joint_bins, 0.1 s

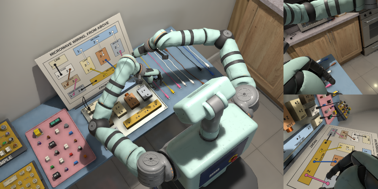R joints 88 50 -60 98 89 -70 3, 588 -53 213, 52 -16 -84, 24 97 -4, 12, tips 13 22 104, 13 56 105, 6 37 62. L joints 76 32 -40 96 140 -104 29, 388 -25 207, -42 0 -91, 0 100 0, 11, tips 12 -23 105, 12 -56 106, 6 -36 62. Torso joints 238. Base. Camera -123 340 1289, 42 -23 -88, -57 -82 -6

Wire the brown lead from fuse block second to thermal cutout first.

128 128 128 128 128 128 128 38 128 128 128 128 128 128 128 128 128 128 128 128 128 128 128 128 36 128 128 128 128 128 128 128 128 128 128 128 104 128
